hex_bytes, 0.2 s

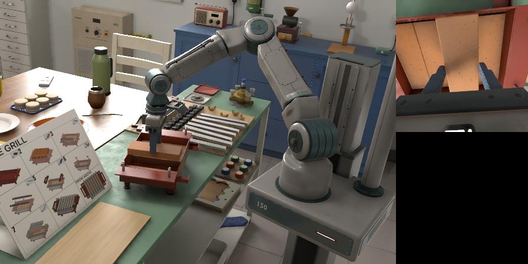R -92 675 1305, 0 100 0, -14 0 -99, 62. Base. Camera 802, 3 43 90, 100 -7 0

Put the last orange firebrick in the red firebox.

80380580E80080080086E800800800
